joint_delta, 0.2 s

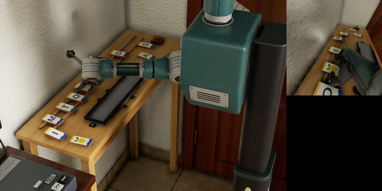R joints 29 21 -33 77 -14 -87 128, 635 -263 24, 51 -2 -86, -5 -100 0, 27, tips 16 18 106, 16 76 108, 6 44 75, -10 40 66, -21 39 60. Torso joints 783. Base. Camera -218 1095 1082, 33 -75 -58, -92 -39 -2

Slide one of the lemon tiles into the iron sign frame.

R522480499447513495479499t500500501i500500500m500499500r500500499l500500500 B500500500
